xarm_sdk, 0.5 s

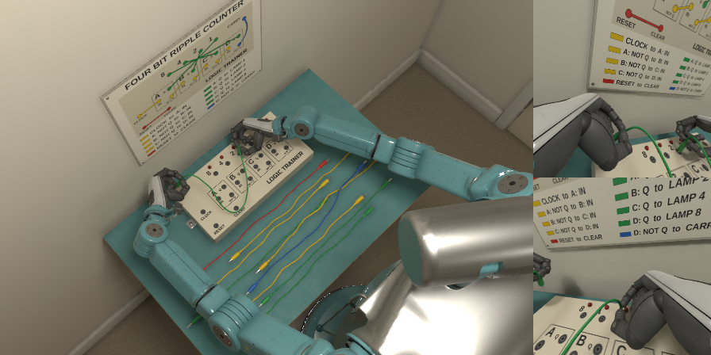R 655 -18 79, 3 74 -68, 100 -8 -4, 0, tips 18 37 106, 19 57 107, 6 43 69. L 671 156 128, 0 -82 -57, -100 0 0, 0, tips 17 -39 106, 19 -54 108, 6 -44 67. Base. Camera 151 345 1387, 27 -26 -93, -69 -73 0
right.set_servo_cartesian([655.2, -17.5, 78.7, -176.5, -47.3, 82.9])
right.set_gripper_position(0)
right.move_thumb(17.7, 36.7, 105.9)
right.move_index(18.7, 57.0, 107.4)
right.move_middle(6.3, 43.1, 69.0)
left.set_servo_cartesian([670.6, 155.8, 127.9, 179.8, -55.0, -89.8])
left.set_gripper_position(0)
left.move_thumb(17.1, -38.7, 105.9)
left.move_index(18.8, -53.8, 108.0)
left.move_middle(6.4, -44.0, 67.1)
base.move(0.0, 0.0, 0.0)

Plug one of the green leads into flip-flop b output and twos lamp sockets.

right.set_servo_cartesian([654.8, -20.7, 79.9, -179.0, -26.2, 84.7])
right.set_gripper_position(30)
right.move_thumb(17.7, 35.1, 106.2)
right.move_index(18.2, 59.1, 107.6)
right.move_middle(6.3, 43.5, 73.7)
left.set_servo_cartesian([670.6, 156.0, 128.3, 179.8, -54.8, -89.7])
left.move_thumb(17.4, -42.1, 104.0)
left.move_index(19.7, -49.2, 105.1)
left.move_middle(6.4, -44.1, 67.4)
base.move(-0.1, 0.0, 0.0)
